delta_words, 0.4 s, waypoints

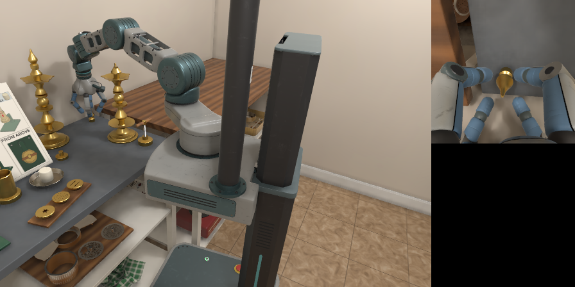R -528 561 1247, -4 99 15, -96 0 -29, 50, tips 0 -34 158, 35 0 157, 0 35 157, -35 0 157. Base. Camera 579, 3 49 87, 100 -6 0

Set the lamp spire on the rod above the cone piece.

R down 15 tipaway 0 close 8t500505500i495500500m500496500r504500500 B500500500
